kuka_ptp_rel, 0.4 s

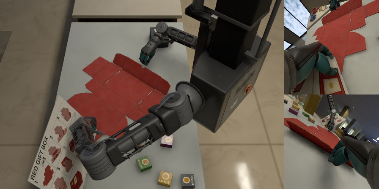R joints 28 25 -19 67 87 -84 -88, 541 -190 49, 0 35 -94, 1 94 35, 0, tips 16 42 123, 18 50 118, 5 45 112, -11 40 106. L joints 65 77 -102 104 105 -25 -46, 439 341 36, -1 1 -100, -60 80 1, 45, tips 19 -21 124, 21 -75 125, 3 -87 125, -12 -92 121. Torso joints 387. Base. Camera -321 872 1416, 41 -49 -77, -76 -65 1

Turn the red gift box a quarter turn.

L: PTP_REL {A1 -0.02, A2 0.02, A3 0.01, A4 0.00, A5 0.04, A6 -0.01, A7 -0.06}
L: GRIP(50.9)
L: SET_thumb({thumb_x -0.2, thumb_y 4.7, thumb_z 0.2})
L: SET_index({index_x 0.5, index_y -4.3, index_z 0.5})
L: SET_middle({middle_x 0.0, middle_y -1.1, middle_z 0.5})
L: SET_ring({ring_x 0.2, ring_y 1.1, ring_z 0.0})
